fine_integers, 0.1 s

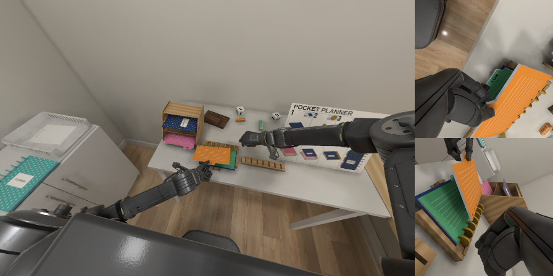R 567 -82 899, 33 15 -93, 1 99 16, 0, tips 18 37 68, 15 41 105, 5 36 63, -8 34 55, -19 32 50. L 434 76 890, 93 -34 -14, 16 3 99, 0, tips 13 -32 104, 20 -44 105, 7 -43 105, -9 -36 47, -18 -35 43. Base. Camera 128 15 1467, 61 13 -78, 20 -98 0
56669,-8217,89930,481,27986,2208,0,1777,3707,6754,1474,4051,10476,515,3649,6276,-842,3398,5522,-1885,3240,5049,43375,7582,88990,14178,10828,8284,0,1329,-3208,10406,1961,-4426,10482,652,-4312,10463,-869,-3568,4719,-1833,-3537,4285,0,0,0

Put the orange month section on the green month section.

56686,-8234,89911,479,27989,2206,0,1861,3737,6736,1393,4136,10462,523,3662,6300,-840,3399,5513,-1854,3261,5063,43785,4446,87739,14237,10834,8180,0,1344,-5010,9606,1809,-3721,10146,502,-3617,10127,-894,-3588,4687,-1806,-3551,4294,4,-10,-1
